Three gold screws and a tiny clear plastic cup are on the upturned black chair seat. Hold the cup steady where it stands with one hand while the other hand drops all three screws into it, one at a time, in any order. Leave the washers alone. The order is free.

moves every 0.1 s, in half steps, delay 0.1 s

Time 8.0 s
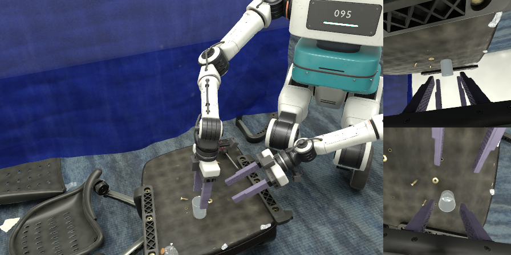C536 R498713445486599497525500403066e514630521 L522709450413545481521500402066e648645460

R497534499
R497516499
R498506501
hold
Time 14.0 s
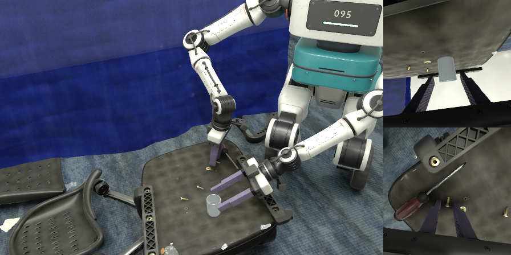C536 R513728509487599506458500409032e500633571 L510715447413545481521500402066e633648477

hold
L500500500
hold
hold
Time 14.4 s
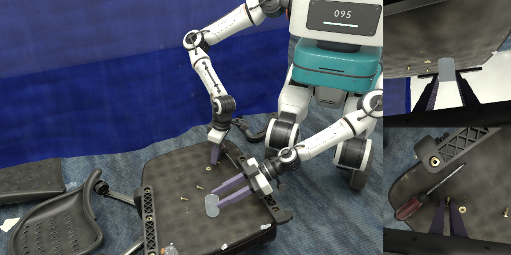C536 R514728509487599506458500409011e500633571 L510715447413545481521500402043e633648476

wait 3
R500498500
R500486500
R499468498
R500444494
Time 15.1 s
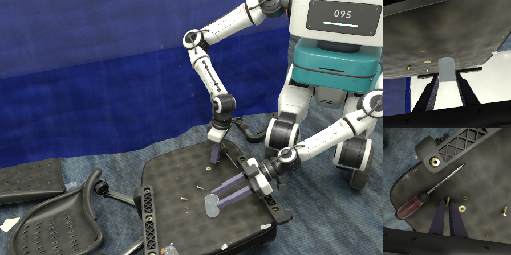C536 R513726509487599506458500409011e500632571 L510715447413545481521500402043e633648477

R500428483499498498500
R498442452498492494500
R497468418499486490500e499506443
R497486406499484490500
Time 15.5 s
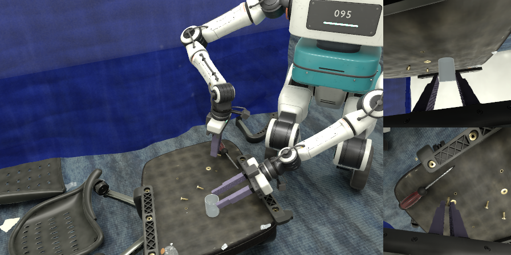C536 R513714501490599505461500408011e498628570 L510715447413545481521500402043e633648477

R498492410497484492500
R498498433498488494500
R498498458499494496500
R500500481
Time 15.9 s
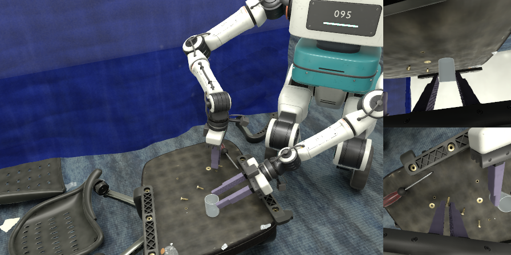C536 R513712484496600504471502404011e500632555 L510715447413545481521500402043e633648476

R500500494
hold
hold
R492502488497502497500
R480506473492506494500
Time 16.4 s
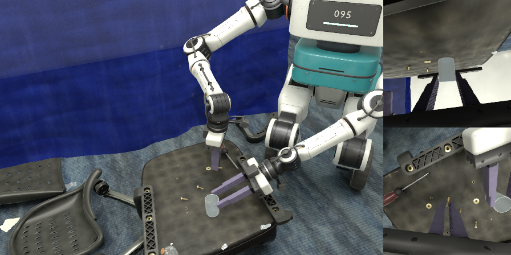C536 R513712483496600503471502404011e500632553 L510715447413545481521500402043e633648476

R467510448485510488500
R453512427480514484500 L500500500500500500509
R443512416476518481500
R442514412474520481500
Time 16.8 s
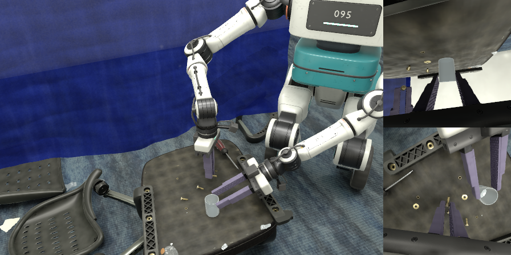C536 R506714472505600494464496407011e502633550 L510715447413545481521500402043e633648476

R444516412475520483500e518506449
R452518417478518485500
R475524428481514488500
R496532440484510491500
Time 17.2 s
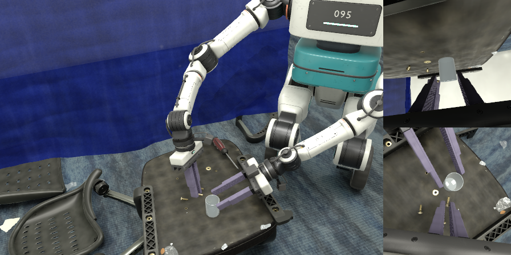C536 R495718453517595476450487414011e506635539 L510715447413545481521500402052e633648476

R506532456490508495500
R512524475495504498500
R518514490497502499500
R519506500
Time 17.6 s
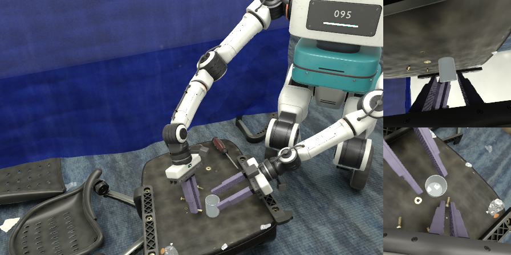C536 R496724444521592467444484419011e513637530 L510715447413545481521500402052e633648476

R516500503
R512498504
R512500504
R510500503
